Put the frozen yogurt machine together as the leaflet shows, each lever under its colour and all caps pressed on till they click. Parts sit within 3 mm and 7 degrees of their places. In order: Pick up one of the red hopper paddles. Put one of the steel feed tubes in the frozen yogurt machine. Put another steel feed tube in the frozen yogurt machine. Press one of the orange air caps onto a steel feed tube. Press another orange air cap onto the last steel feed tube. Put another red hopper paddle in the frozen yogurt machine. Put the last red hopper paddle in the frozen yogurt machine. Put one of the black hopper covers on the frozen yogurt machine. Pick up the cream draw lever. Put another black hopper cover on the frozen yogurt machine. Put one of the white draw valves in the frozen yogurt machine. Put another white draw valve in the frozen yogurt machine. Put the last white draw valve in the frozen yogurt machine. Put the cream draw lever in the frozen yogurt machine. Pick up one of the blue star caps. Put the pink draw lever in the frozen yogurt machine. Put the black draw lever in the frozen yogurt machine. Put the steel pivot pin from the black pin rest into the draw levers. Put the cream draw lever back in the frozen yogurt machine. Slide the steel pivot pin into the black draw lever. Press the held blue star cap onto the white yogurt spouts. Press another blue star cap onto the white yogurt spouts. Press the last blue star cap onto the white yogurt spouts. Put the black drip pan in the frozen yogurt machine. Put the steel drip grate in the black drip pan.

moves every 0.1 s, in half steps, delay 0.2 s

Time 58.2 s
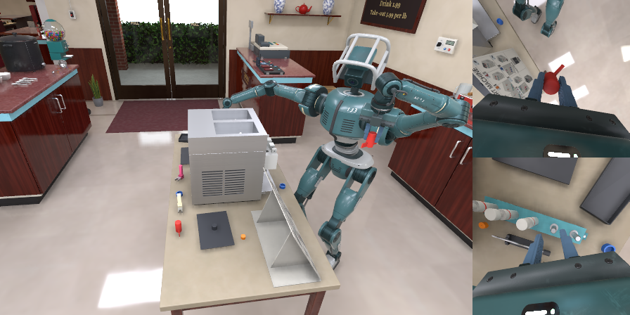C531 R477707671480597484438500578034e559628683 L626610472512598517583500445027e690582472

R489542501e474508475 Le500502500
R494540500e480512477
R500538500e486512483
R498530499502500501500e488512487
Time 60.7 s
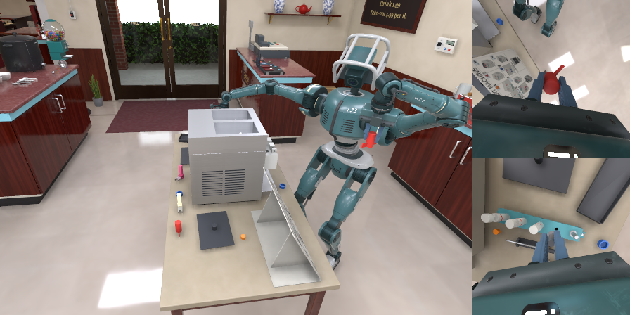C531 R474689665478597487445499584013e560627685 L626610472512598517583500445027e690582471

R502380452500520497500
R503384444501520498500
R503386439501520498500
R502390433500522497500
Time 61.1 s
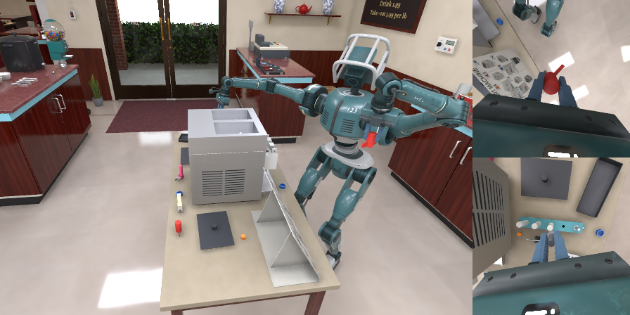C531 R475662655477597490458499591013e558625683 L626610472512598517583500445027e690582471

R503394426498522499500e461464456
R503398420500520500500e465456454
R504402416500520500500
R505410409500522500500
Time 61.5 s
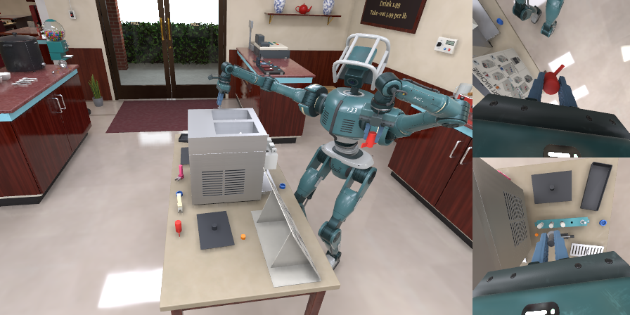C531 R476639640476597494474500596013e550617674 L626610472512598517583500445027e690582471

R506418402500522500500
R507432395500520500500
R505448388500520503500
R504474382500518503500
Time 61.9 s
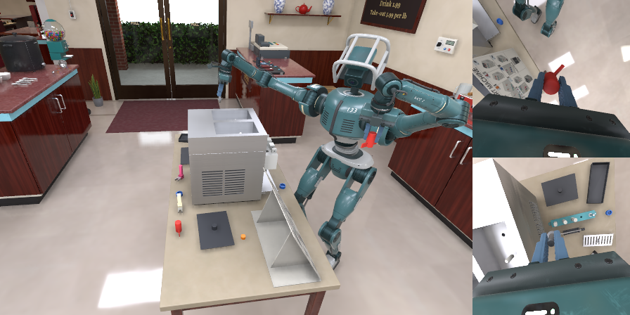C531 R478621618476597498490500599013e542607659 L626610472512598517583500445027e690582471

R507502379499518502500e482476429
R505540390499516502500
R503570410499514502500
R501584438499512502500
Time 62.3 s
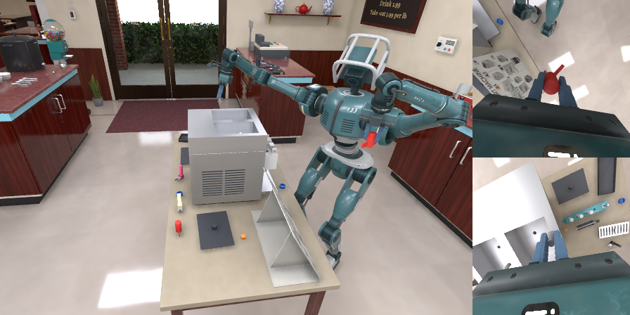C531 R479621593475597502504499600013e538602643 L626610472512598517583500445027e690582471

R500578460499508502500
R501558480499504502500
R501536490
R501518496498502499500
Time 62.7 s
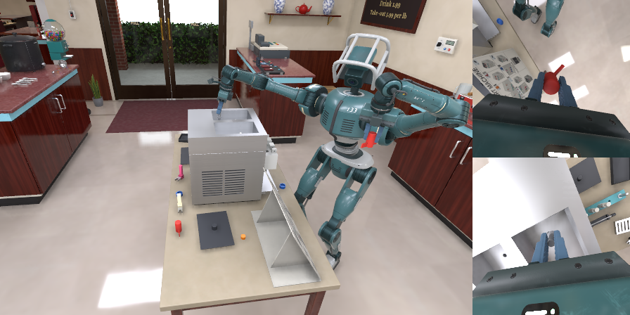C531 R480637583474596503511500599013e535608640 L626610472512598517583500445027e690582471

hold
R500500500500500500500
hold
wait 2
R501502496
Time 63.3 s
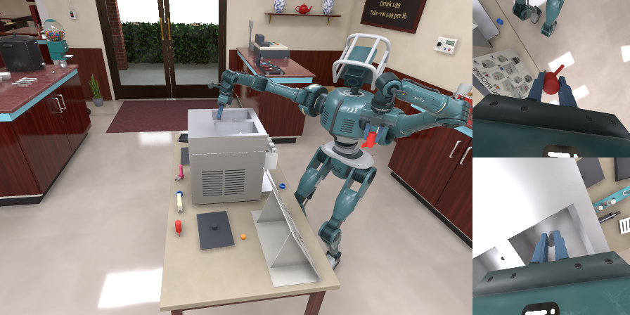C531 R480640582474597503511500599013e535609640 L626610472512598517583500445027e690582471

R502506494
R501508496
R500508497
R500510497
R501510498
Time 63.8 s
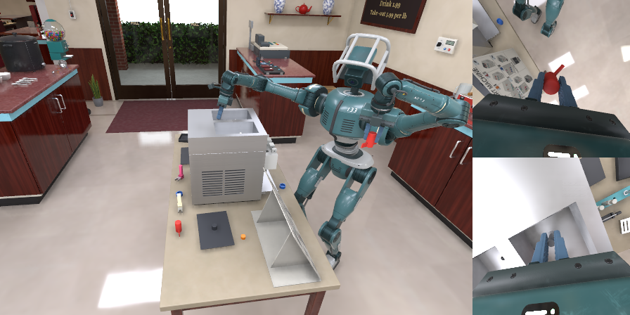C531 R480641581474597503511500599013e535610640 L626610472512598517583500445027e690582471

R500510500
R500510500
R500510500
R500510500
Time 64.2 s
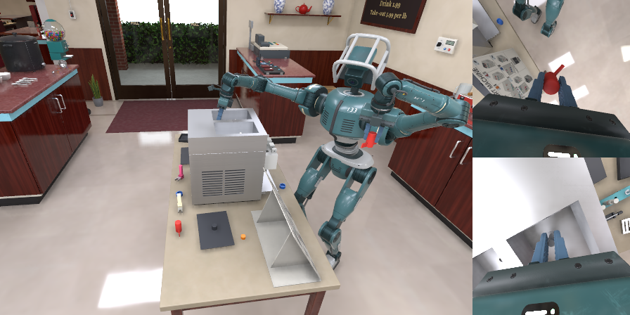C531 R480643581474597503511500599013e535611640 L626610472512598517583500445027e690582471

R500510500
R499510502
R499510502
R500510500
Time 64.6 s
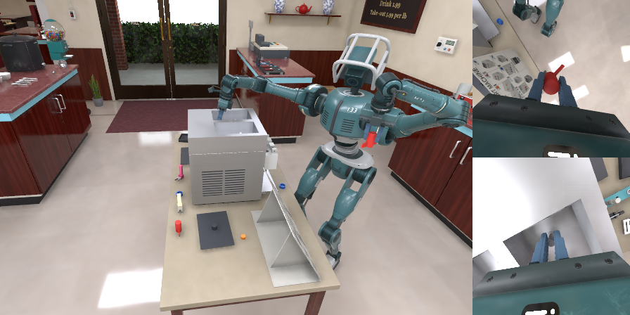C531 R480645581474597503511500599013e535612640 L626610472512598517583500445027e690582471

R500510500
R500510500
hold
hold
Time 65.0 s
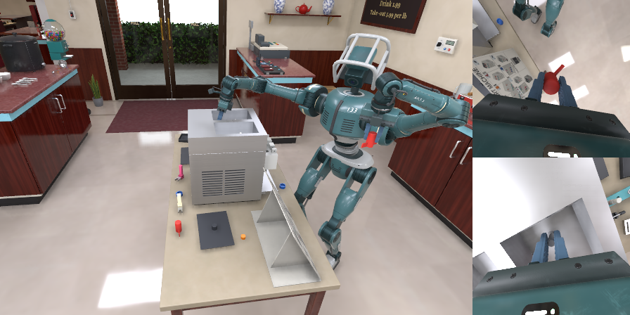C531 R480646581474596502511501599013e535612641 L626610472512598517583500445027e690582471

R500504500
R500500500498500499515
R500498500500500500512
hold
hold
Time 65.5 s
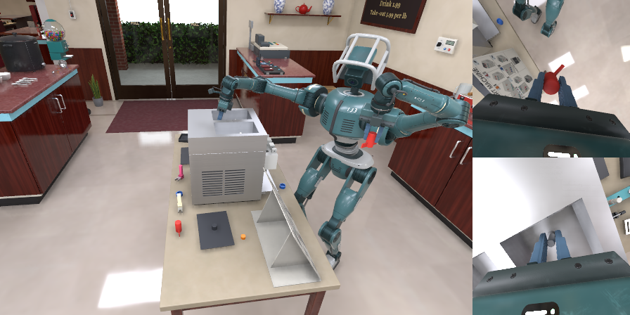C531 R480646581474597502511501599025e535612641 L626610472512598517583500445027e690582471

R500496500
R500482500
R500464503
R499440510500502500500
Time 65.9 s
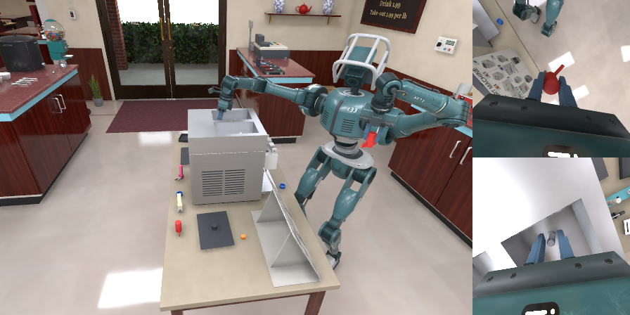C531 R480645581474596503511500599025e535611640 L626610472512598517583500445027e690582471

R498422524500506500500
R498426551502508501500
R496446578504512501509
R495482604504516501500
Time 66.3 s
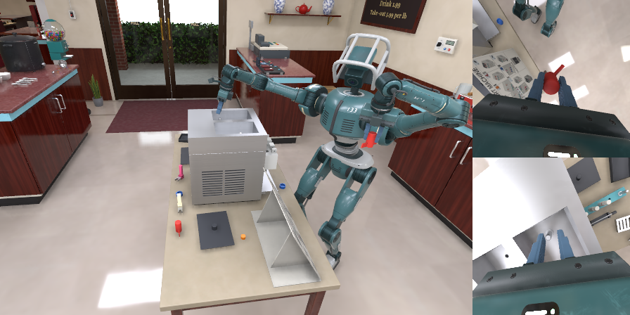C531 R480630587474596504515500599025e536606641 L626610472512598517583500445027e690582471

R494514620503518503500e521516579
R493540621505520504500
R496556615505522504500
R495570610505522504500
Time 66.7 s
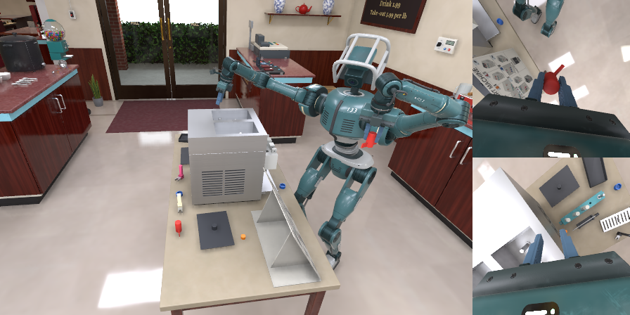C531 R478631612472596510528498596034e540609656 L626610472512598517583500445027e690582471

R496576608506524505500
R496580602506524505500
R496582600505524507500
R496584597505524507500
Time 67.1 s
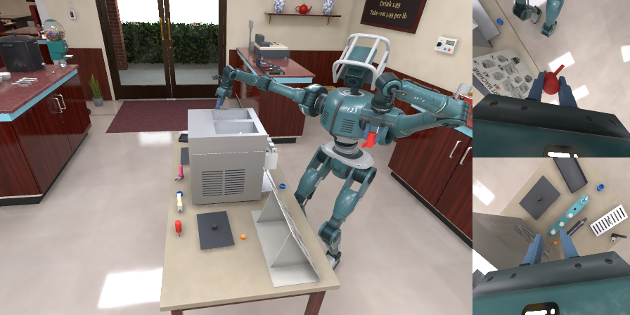C531 R477647635471594519545496589034e548619671 L626610472512598517583500445027e690582471

R495586594505524507500
R497590592505524510500
R497592590505524510500
R498594585503522508500
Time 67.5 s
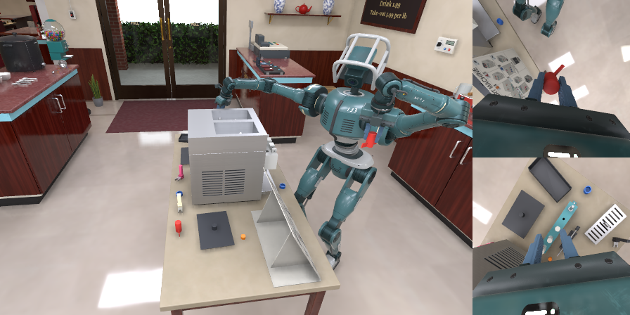C531 R475667656470591528561496579034e556625681 L626610472512598517583500445027e690582471

R496596584503520508500
R497598580503518508500
R498596575503516508500
R499586562503512505500
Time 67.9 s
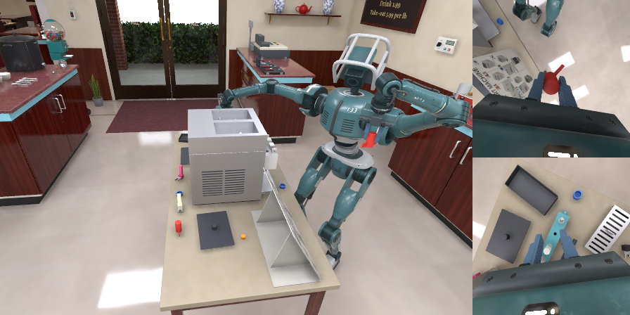C531 R475688675470589535573498569034e560626684 L626610472512598517583500445027e690582471

R499572547502508504500
R498552530502506504500
R498532517
R499514507
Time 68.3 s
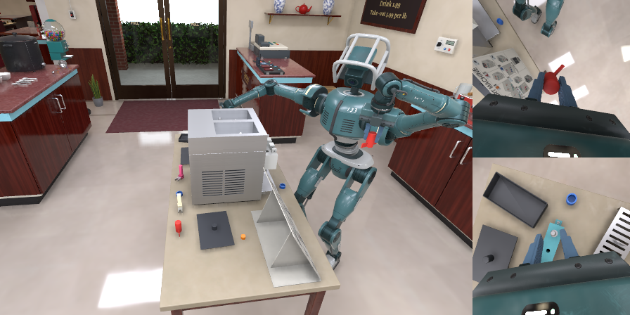C531 R474703685470587538577499563034e559627684 L626610472512598517583500445027e690582471

hold
R500500500
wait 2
R496512502
R490526502499502502500
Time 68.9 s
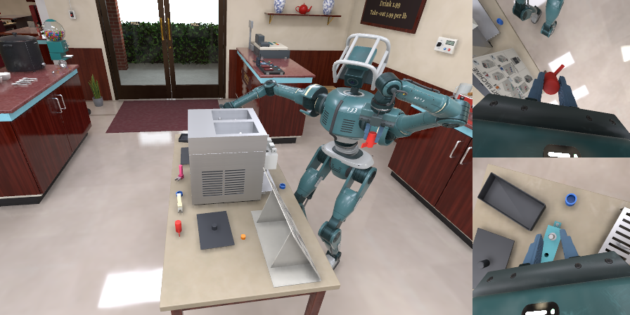C531 R474706687469587539578500563034e558628683 L626610472512598517583500445027e690582471

R490540502
R493546502
R496544502
R497538500
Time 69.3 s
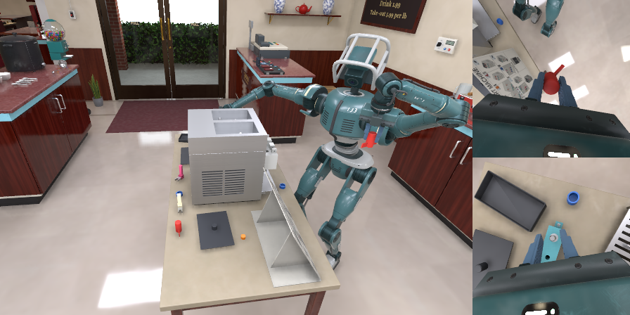C531 R473711687469587539578500562034e555629680 L626610472512598517583500445027e690582471

R500530500
R501524498
R500512500
hold
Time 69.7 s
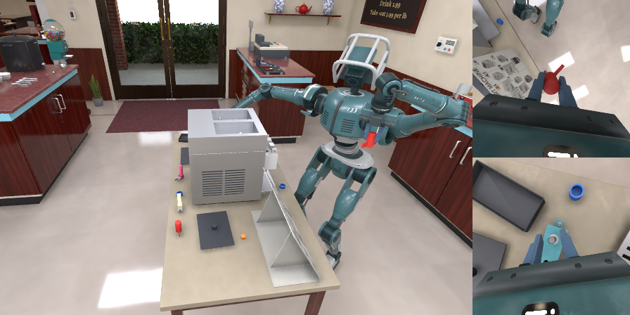C531 R472721687469587539578500562034e551631676 L626610472512598517583500445027e690582471

hold
R500500500500500500466
hold
hold
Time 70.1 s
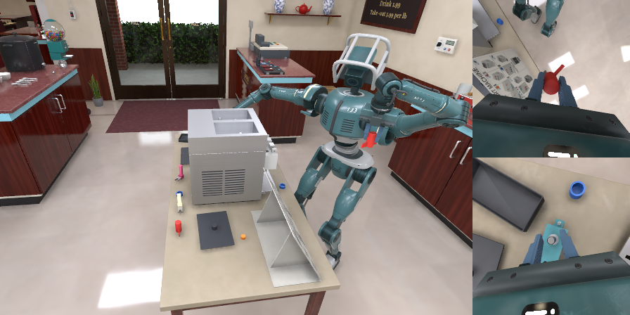C531 R472722687469587539578500562030e551632675 L626610472512598517583500445027e690582471

hold
hold
hold
hold
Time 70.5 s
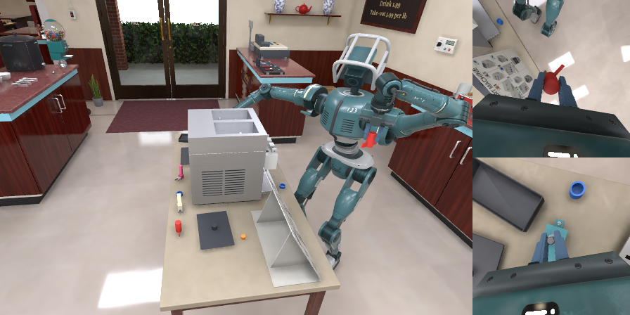C531 R472722687469587539578500562013e551632675 L626610472512598517583500445027e690582471

hold
R501484498
R501464498
R510442495500498500500
R519426487500496500500
R524408476498494499500
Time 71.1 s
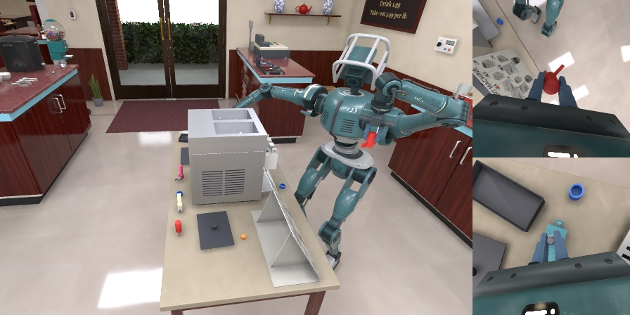C531 R472716687469587539578500562013e555629679 L626610472512598517583500445027e690582471

R527396463498492499500
R528392453498490499500
R525392447500490497500
R520394440500488497500
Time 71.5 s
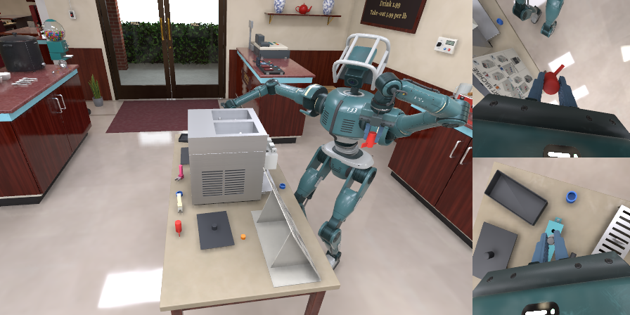C531 R478695681467587536575501567013e565626688 L626610472512598517583500445027e690582471

R516398432498488499500e502504501
R513400427498488499500e488504492
R513404424500486497500e476498485
R511406420500484497500e467494477
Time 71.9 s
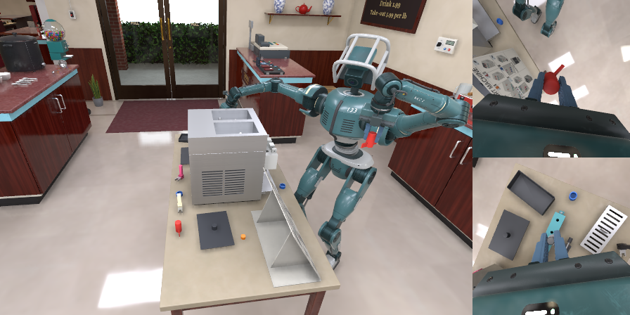C531 R482672667464588532568501573013e566626689 L626610472512598517583500445027e690582472

R508408414501484498500
R506410413500484500500
R505412409498484499500
R503416408498484499500
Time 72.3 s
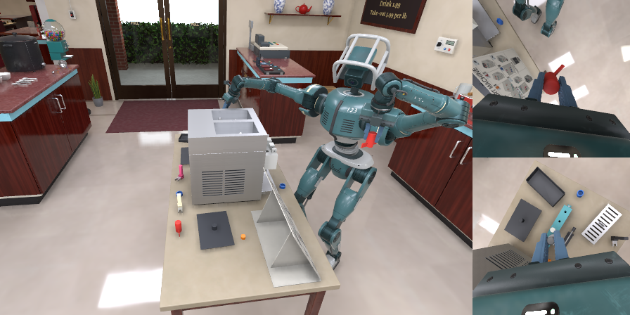C531 R485652649462588528559500580013e558624682 L626610472512598517583500445027e690582471

R503420405500484500500e450470441
R503424402500484500500e451460434
R501426401500484500500e457456431
R500434397500484500500e464452429
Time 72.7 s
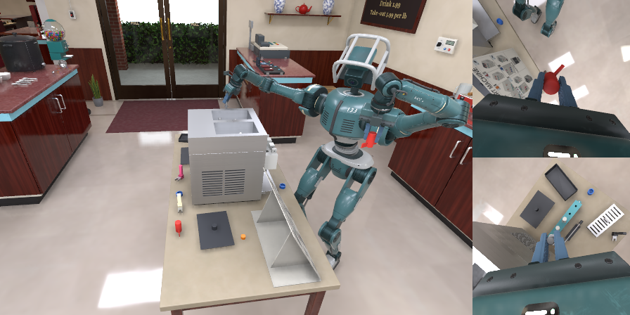C531 R486633629459588523549500587013e547618669 L626610472512598517583500445027e690582471

R499438394500484503500e470442424
R499444388500484503500e480432422
R499450385500484500500e493422423
R499460382500484500500e503420420
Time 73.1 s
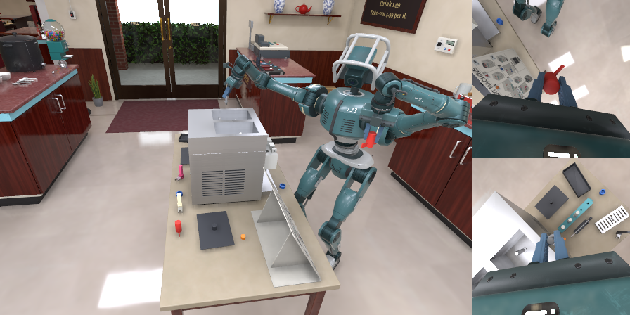C531 R486619606456588518538500592013e540605653 L626610472512598517583500445027e690582471

R498470380500484503500e502438415
R497486378499486504500e498466408
R497506378499486502500e496484407
R496530383499486502500
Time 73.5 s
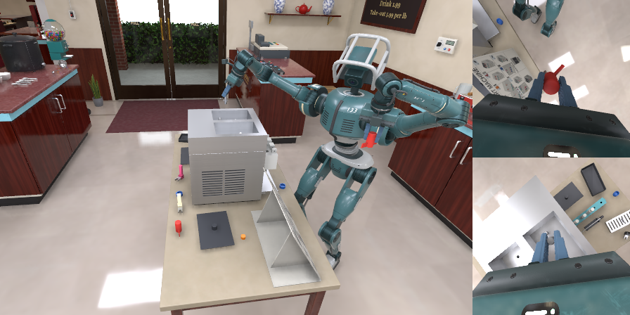C531 R487610580454588513527500596013e540592633 L626610472512598517583500445027e690582471

R498552390500486503500
R497572405500488503500
R497584421500490503500
R500584442500492500500
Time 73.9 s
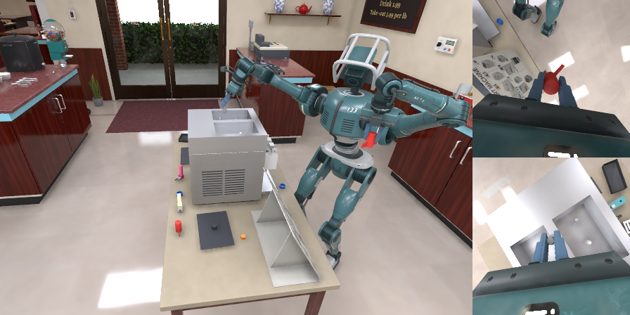C531 R486618555452587509518500598013e539594616 L626610472512598517583500445027e690582471

R500572460500494500500e494526479
R502550476499496502500e497514492
R502532486
R500518494500498500500
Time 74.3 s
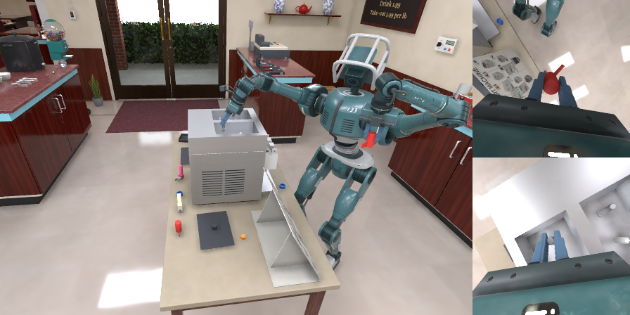C531 R486635543451587507513500599013e538600610 L626610472512598517583500445027e690582471

hold
hold
R502498501
hold
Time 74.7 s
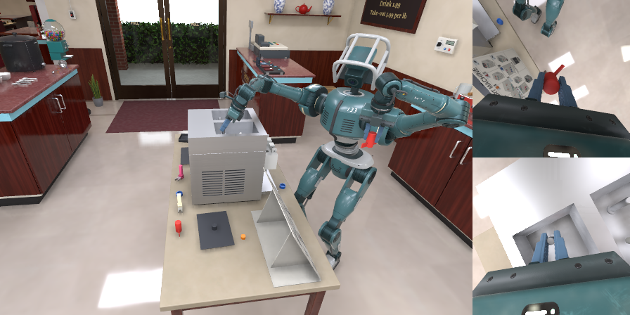C531 R486638542450587506511500599013e537601610 L626610472512598517583500445027e690582471

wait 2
R497502500
R497508500498500499500
R497512500
R497512500
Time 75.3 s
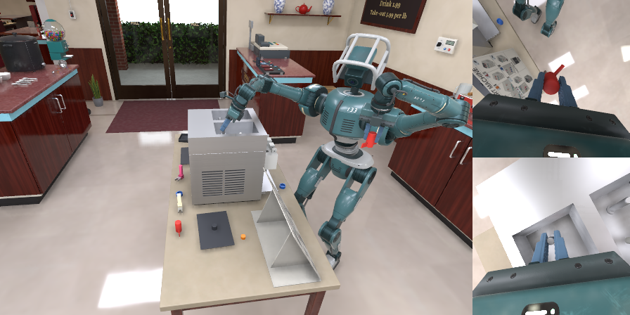C531 R486639542450587506511500599013e537601610 L626610472512598517583500445027e690582471

R500510500
R500510500
R500512500
R500512500
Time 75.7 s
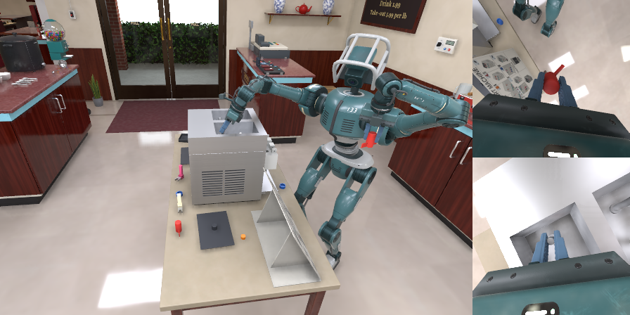C531 R486641542451587505511501599013e537603610 L626610472512598517583500445027e690582471

R500512500
R500510500
R500510500
R500510500
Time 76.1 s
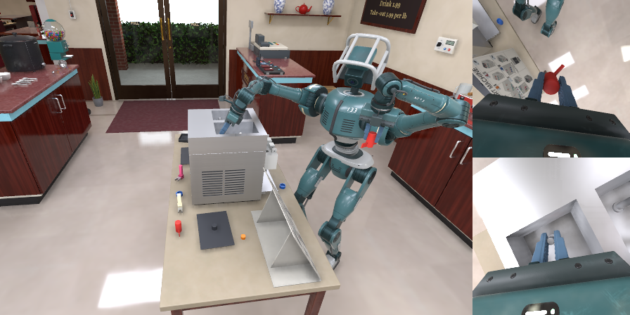C531 R486644541451587505511501599013e536604610 L626610472512598517583500445027e690582471

R500512500
R500510500
R500508500
hold
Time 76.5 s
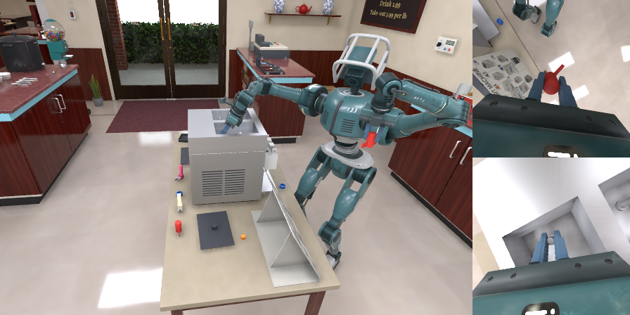C531 R486646541451587505511501599013e536605611 L626610472512598517583500445027e690582471

hold
R500504500
R500500500500500497514
R500500500501500498512
R500498500500500500500
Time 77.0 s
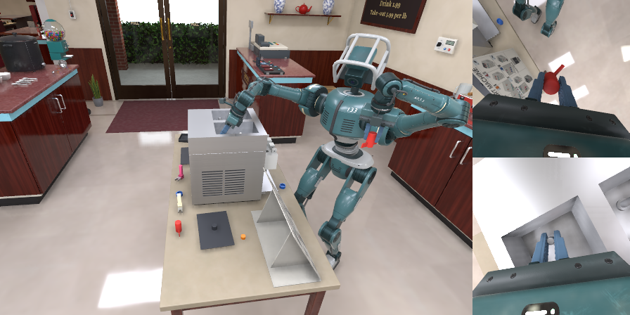C531 R486646542451587505511501599019e536605611 L626610472512598517583500445027e690582471

hold
R500496500
R500484500
R500468500
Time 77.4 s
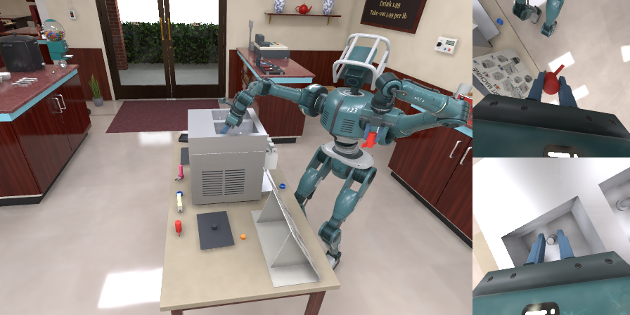C531 R486646542451587505511501599025e536605611 L626610472512598517583500445027e690582471

R499444507500498500500
R497422516501496498500
R495408533503490497500
R495400549505484494500e513456527
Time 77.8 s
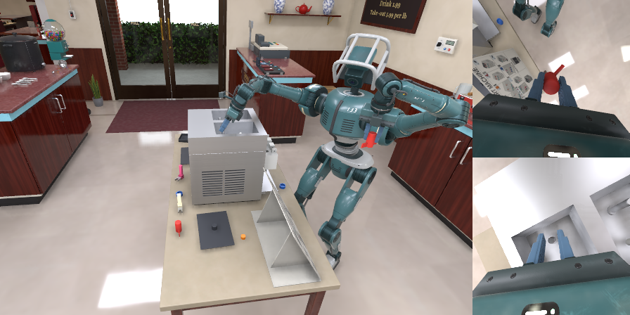C531 R485634543451587505510500599025e537600611 L626610472512598517583500445027e690582471

R498402567504482493500e512456542
R504408578504480493500
R513422588505478491500
R521438598507476492517
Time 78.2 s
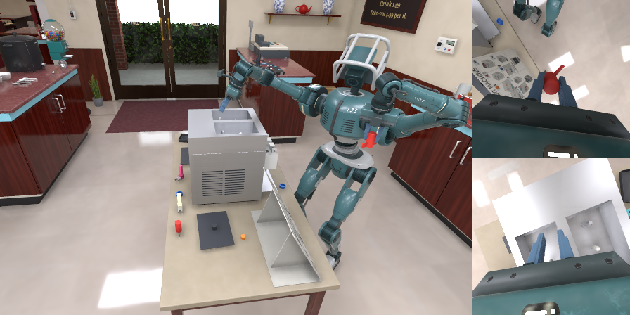C531 R485613557455589501496497600025e540592620 L626610472512598517583500445027e690582471

R529460607507474492500
R535480612505472491500
R538504612505472491500e515526611
R542524610505470491500
